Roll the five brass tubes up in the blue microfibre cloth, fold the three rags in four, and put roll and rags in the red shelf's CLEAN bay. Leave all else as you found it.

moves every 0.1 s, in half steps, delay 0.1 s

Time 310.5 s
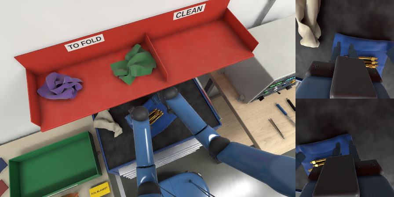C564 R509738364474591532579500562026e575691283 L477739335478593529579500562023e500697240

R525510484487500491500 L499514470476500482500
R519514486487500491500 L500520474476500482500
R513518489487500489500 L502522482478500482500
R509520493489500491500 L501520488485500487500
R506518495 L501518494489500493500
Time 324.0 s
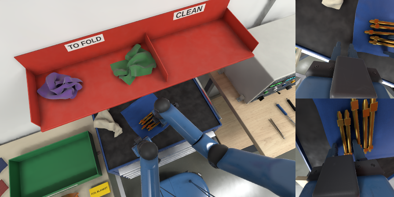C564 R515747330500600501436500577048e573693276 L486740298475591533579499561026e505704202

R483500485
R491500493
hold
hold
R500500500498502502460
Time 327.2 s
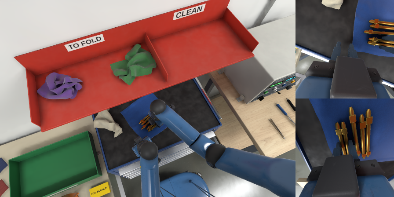C564 R510747328500600500437500577024e571692276 L486740299475591533579499561026e505704202

R484496497500496500500
R488498503
R492500505
R493498507
R495498507
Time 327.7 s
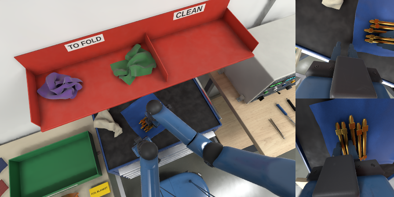C564 R506747328500600500434500576024e568690277 L486740298475591533579499561026e505704202

R495498507
R495500507
R496500504
R498498502
hold
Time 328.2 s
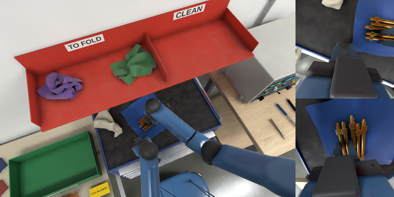C564 R504747329500600500434500576024e566689278 L486740298475591533579499561026e505704202

hold
hold
hold
hold
R500494500
R500488500
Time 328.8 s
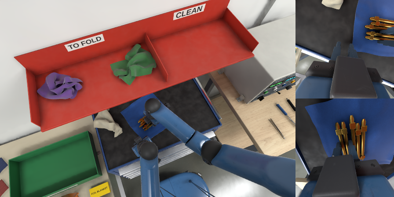C564 R504747329500600500435500576024e566689278 L486740299475591533579499561026e505704202

R500484500
R498482502502498500500
R493484509
R487490515
R484496524
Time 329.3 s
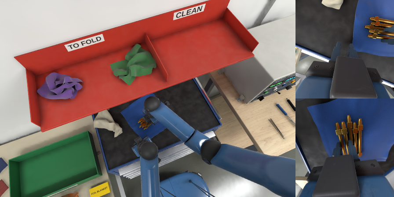C564 R503743331500600501434499575024e565688279 L486740298475591533579499561026e505704202

R480498526
R484498522
R489498515
R495498509
R498498502
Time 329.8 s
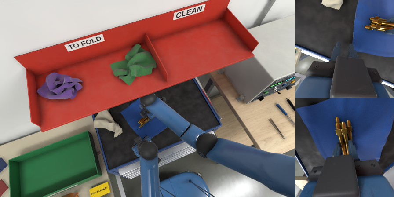C564 R499743336500600500434500575024e560683284 L486740299475591532579499561026e505704202

hold
hold
hold
hold
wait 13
R500502498
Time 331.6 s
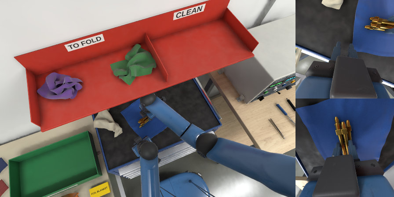C564 R499743337500600501434499575024e560682284 L486740299475591533579499561026e505704202

R500504498
R500504500498500498500
R500502500
R500500500500502500500
hold
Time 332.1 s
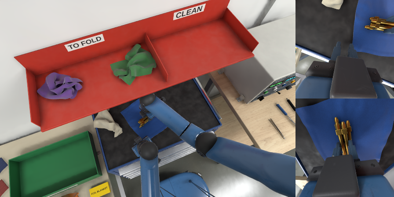C564 R499744337500600500434501575024e559681285 L486740299475591533579499561026e505704202

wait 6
R500500500500500500514
hold
hold
hold
hold
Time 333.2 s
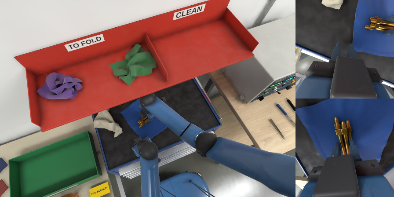C564 R499744337500600500434500576037e559682285 L486740299475591533579499561026e505704202

hold
hold
hold
hold
hold
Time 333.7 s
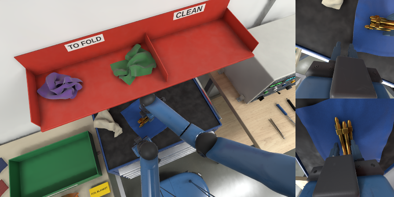C564 R499744337500600500434500576038e559682285 L486740299475591533579499561026e505704202

hold
hold
hold
hold
R500496500
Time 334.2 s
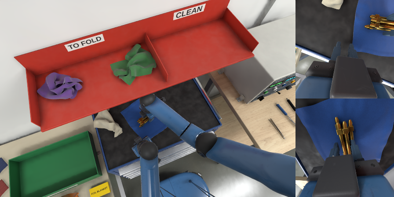C564 R499744336500600500434500576038e559682285 L486740299475591533579499561026e505704202

R500492500
R502488502
R504486504500498502500
R511488507504500504500
R517490513507506505500
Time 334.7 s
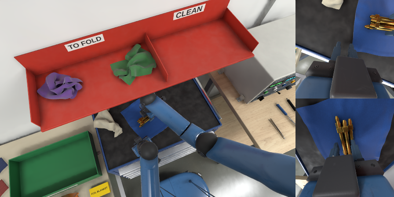C564 R499742337500600500434500575038e560682285 L486740299475591533579499561026e505704202

R526492516509508509500
R528492520511510511500
R526496518509508509500
R519496514507506507500
R511498507
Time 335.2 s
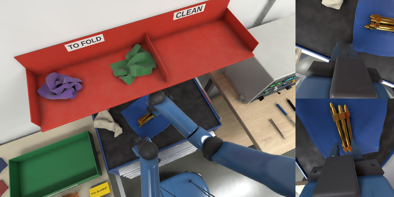C564 R506739341492599508440489579038e568688282 L486740298475591533579499561026e505704202

R502500502
hold
hold
R506500499502508502488 L502500502
R514500501503516506500 L506500503500498500500
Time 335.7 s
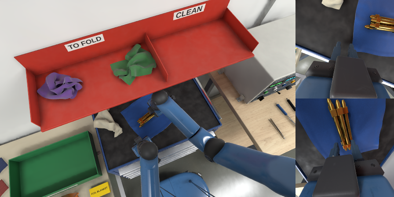C564 R507739342491599510441486580038e569689281 L486740299475591533579499561026e505704202

R522500500501524508500 L509500505
R524498502501532510500 L511502507498498502500
R526498502501534512500 L511502509
R526500502501534512500 L511502509500498500500
R526500502503534510500 L509502507
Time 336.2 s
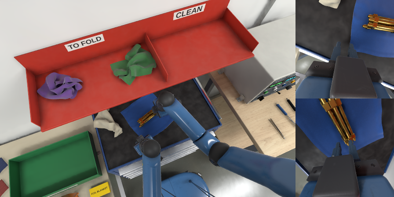C564 R512739343485598514464481591026e575693277 L488741300474591531578501563026e505704204

R528500501503532510500 L509502507500498500500
R528500499501532510500 L511502509
R526500500501534510500 L511502509500498500500
R524500500501532512500 L511502507
R522502498499532512500 L509502507500498500500
